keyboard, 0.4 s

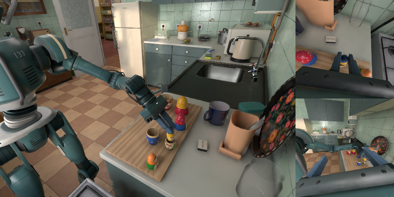R -374 131 331, 68 7 73, 72 -26 -64, 110. L 70 397 437, 61 71 -36, -51 0 -86, 21. Camera 514, -2 52 86, 100 4 0

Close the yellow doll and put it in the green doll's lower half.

L> d1 f33 x11
